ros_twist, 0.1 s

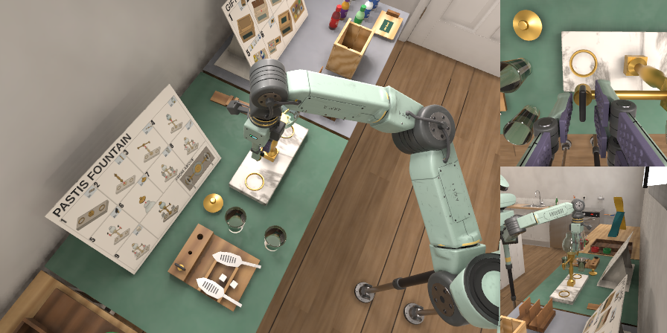R 753 -167 228, 0 0 -100, -16 -99 0, 21. Base. Camera 668 232 961, 11 -42 -90, -94 -34 4

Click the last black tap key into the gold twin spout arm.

twist: {linear: {x: 0.040, y: 0.149, z: 0.111}, angular: {x: 0.00, y: 0.00, z: 0.00}}
gripper: {position: 0.016}
cmd_vel: {linear: {x: 0.000, y: 0.000}, angular: {z: 0.00}}
